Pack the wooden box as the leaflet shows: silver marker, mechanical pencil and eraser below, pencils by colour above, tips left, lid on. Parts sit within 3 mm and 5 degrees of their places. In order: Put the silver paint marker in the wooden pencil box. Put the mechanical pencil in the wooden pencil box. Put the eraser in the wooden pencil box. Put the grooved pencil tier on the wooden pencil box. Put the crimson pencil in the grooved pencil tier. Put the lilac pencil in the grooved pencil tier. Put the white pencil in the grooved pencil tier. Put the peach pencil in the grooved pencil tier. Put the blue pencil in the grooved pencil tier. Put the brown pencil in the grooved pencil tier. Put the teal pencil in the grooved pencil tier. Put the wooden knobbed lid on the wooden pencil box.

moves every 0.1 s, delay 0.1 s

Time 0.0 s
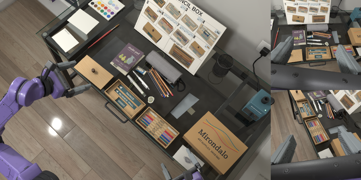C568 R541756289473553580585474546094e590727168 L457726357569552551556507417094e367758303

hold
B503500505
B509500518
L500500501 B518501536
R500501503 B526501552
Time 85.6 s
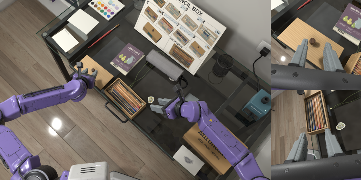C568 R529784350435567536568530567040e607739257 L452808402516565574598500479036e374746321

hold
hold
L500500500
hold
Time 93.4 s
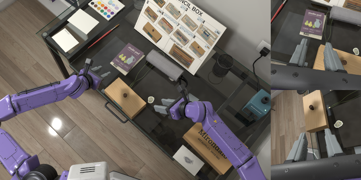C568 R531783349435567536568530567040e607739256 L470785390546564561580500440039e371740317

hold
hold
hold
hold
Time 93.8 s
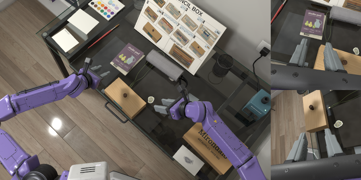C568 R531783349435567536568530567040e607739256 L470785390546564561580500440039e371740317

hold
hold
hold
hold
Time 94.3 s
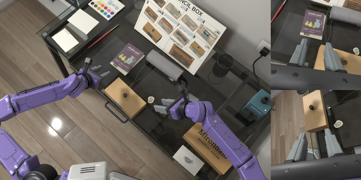C568 R531783349435567536568530567040e607739256 L470784390546564561580500440039e371740317

done
